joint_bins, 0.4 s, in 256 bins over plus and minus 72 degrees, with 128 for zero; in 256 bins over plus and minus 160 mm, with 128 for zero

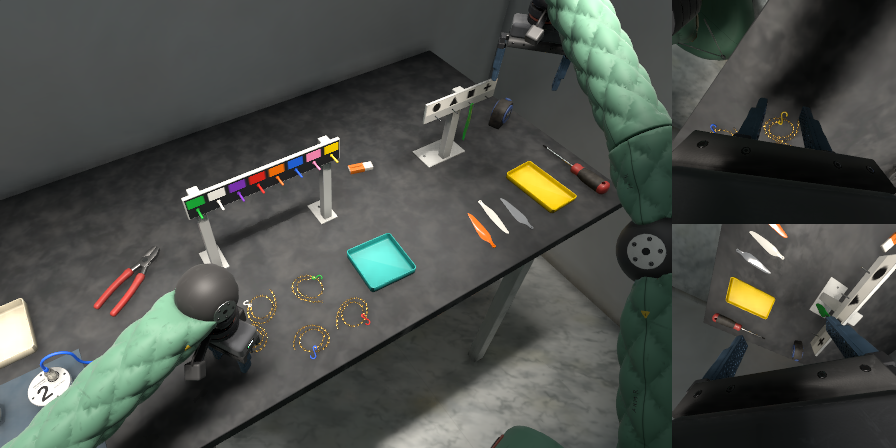R joints 135 -8 -133 29 151 -110 30, 872 74 280, 0 0 -100, 0 100 0, 110. L joints 64 130 -21 140 -41 104 -163, 222 474 46, 0 0 -100, 17 99 0, 46. Torso joints 176. Camera -78 190 845, 62 19 -76, 29 -96 0

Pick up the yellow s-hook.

128 128 128 128 128 128 128 255 128 128 127 128 127 128 128 50 128
